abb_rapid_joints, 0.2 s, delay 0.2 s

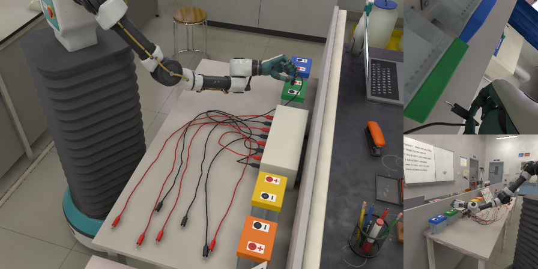R joints 24 22 47 -104 -34 44, 593 -542 184, 17 -98 0, 98 17 11, 0, tips 17 36 106, 19 53 108, 7 45 62, -10 43 55, -22 42 51. Torso joints 412. Base. Camera -427 -1327 1019, 44 60 -67, 81 -59 0
MoveAbsJ [24.2,22.4,46.5,-103.8,-34.1,43.5], vmax, fine, tool0;
g_MoveTo 0.0;
Set_thumb [17.4,35.7,105.8];
Set_index [18.9,53.1,107.7];
Set_middle [6.7,44.8,62.2];
Set_ring [-10.0,43.2,55.4];
Set_little [-21.8,41.9,51.1];
Set_torso [412.1];
Set_base [0.0,0.0,0.0];

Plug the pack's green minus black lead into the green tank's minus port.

MoveAbsJ [25.4,22.7,41.7,-112.4,-36.1,49.3], vmax, fine, tool0;
Set_thumb [18.2,40.0,103.6];
Set_index [19.6,48.4,105.2];
Set_middle [6.7,44.9,62.2];
Set_ring [-10.3,42.7,55.6];
Set_little [-21.4,41.9,51.1];
Set_base [-0.3,0.1,0.0];
